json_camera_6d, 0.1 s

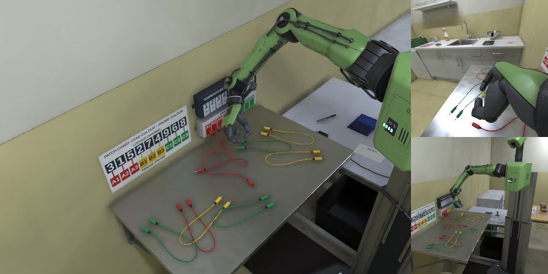R 138 16 1251, 47 88 9, -73 44 -52, 10, tips 18 29 106, 17 65 108, 7 44 74, -10 41 66. Base. Camera 1030, -8 -76 -65
{"arm": {"position": [0.138, 0.016, 1.251], "rotation": [0.497, -0.177, -0.849, -0.729, 0.445, -0.520], "gripper": 0.010, "thumb": [0.018, 0.029, 0.106], "index": [0.017, 0.065, 0.108], "middle": [0.007, 0.044, 0.074], "ring": [-0.010, 0.041, 0.066]}, "base": [0.000, 0.000, 0.000]}

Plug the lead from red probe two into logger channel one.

{"arm": {"position": [0.139, 0.026, 1.258], "rotation": [0.497, -0.176, -0.850, -0.730, 0.444, -0.519], "gripper": 0.009, "thumb": [0.017, 0.029, 0.106], "index": [0.017, 0.065, 0.108], "middle": [0.006, 0.043, 0.073], "ring": [-0.010, 0.041, 0.066]}, "base": [0.000, 0.000, 0.000]}
